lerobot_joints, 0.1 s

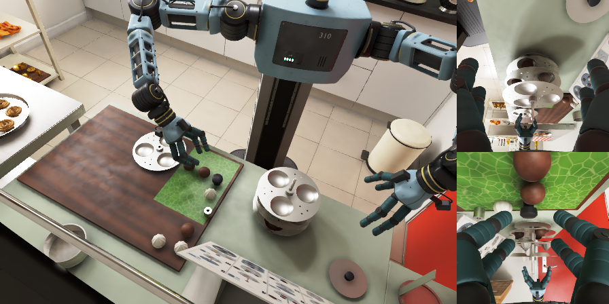R joints 61 93 -82 113 -50 47 15, 414 -289 89, 24 67 -70, -94 35 0, 43, tips 18 -30 131, 19 30 131, -19 30 131, -19 -30 131. L joints 109 34 -116 66 -48 79 9, 565 170 190, -10 -37 -93, 97 -26 0, 112, tips 19 66 131, 19 -66 131, -19 -66 131, -19 66 131. Torso joints 666. Base. Camera 973 -188 776, -65 -1 -76, -12 99 9
{"right_j1.pos": 60.7, "right_j2.pos": 93.4, "right_j3.pos": -81.7, "right_j4.pos": 113.1, "right_j5.pos": -50.2, "right_j6.pos": 47.1, "right_j7.pos": 15.4, "right_grip.pos": 39, "right_thumb_x.pos": 18.4, "right_thumb_y.pos": -29.7, "right_thumb_z.pos": 131.0, "right_index_x.pos": 18.6, "right_index_y.pos": 29.8, "right_index_z.pos": 131.1, "right_middle_x.pos": -18.6, "right_middle_y.pos": 29.7, "right_middle_z.pos": 131.0, "right_ring_x.pos": -18.6, "right_ring_y.pos": -29.8, "right_ring_z.pos": 131.0, "left_j1.pos": 108.8, "left_j2.pos": 33.9, "left_j3.pos": -115.5, "left_j4.pos": 65.9, "left_j5.pos": -47.5, "left_j6.pos": 78.9, "left_j7.pos": 9.0, "left_grip.pos": 100, "left_thumb_x.pos": 18.6, "left_thumb_y.pos": 66.1, "left_thumb_z.pos": 131.0, "left_index_x.pos": 18.6, "left_index_y.pos": -66.1, "left_index_z.pos": 131.0, "left_middle_x.pos": -18.6, "left_middle_y.pos": -66.1, "left_middle_z.pos": 131.0, "left_ring_x.pos": -18.6, "left_ring_y.pos": 66.1, "left_ring_z.pos": 131.0, "t1.pos": 666.0, "forward.pos": 0.0, "left.pos": 0.0, "turn_left.pos": 0.0}

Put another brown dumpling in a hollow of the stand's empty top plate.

{"right_j1.pos": 60.6, "right_j2.pos": 93.6, "right_j3.pos": -81.7, "right_j4.pos": 112.9, "right_j5.pos": -50.0, "right_j6.pos": 47.5, "right_j7.pos": 14.9, "right_grip.pos": 39, "right_thumb_x.pos": 18.4, "right_thumb_y.pos": -30.3, "right_thumb_z.pos": 130.9, "right_index_x.pos": 18.6, "right_index_y.pos": 29.6, "right_index_z.pos": 131.1, "right_middle_x.pos": -18.6, "right_middle_y.pos": 30.0, "right_middle_z.pos": 131.0, "right_ring_x.pos": -18.6, "right_ring_y.pos": -30.0, "right_ring_z.pos": 131.0, "left_j1.pos": 108.8, "left_j2.pos": 33.9, "left_j3.pos": -115.5, "left_j4.pos": 65.9, "left_j5.pos": -47.6, "left_j6.pos": 79.0, "left_j7.pos": 9.0, "left_grip.pos": 100, "left_thumb_x.pos": 18.6, "left_thumb_y.pos": 66.1, "left_thumb_z.pos": 131.0, "left_index_x.pos": 18.6, "left_index_y.pos": -66.1, "left_index_z.pos": 131.0, "left_middle_x.pos": -18.6, "left_middle_y.pos": -66.1, "left_middle_z.pos": 131.0, "left_ring_x.pos": -18.6, "left_ring_y.pos": 66.1, "left_ring_z.pos": 131.0, "t1.pos": 666.1, "forward.pos": -0.2, "left.pos": -0.1, "turn_left.pos": 0.0}
